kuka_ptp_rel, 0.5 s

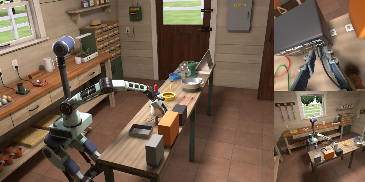R joints -4 58 48 76 104 -43 82, 695 355 62, 54 16 -82, -3 -98 -21, 25. Torso joints 227. Base. Camera 1196 -1373 1078, -37 84 -40, 92 37 -7

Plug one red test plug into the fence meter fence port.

PTP_REL {A1 1.06, A2 -2.03, A3 1.02, A4 2.18, A5 1.18, A6 -0.59, A7 0.08}
GRIP(27.8)
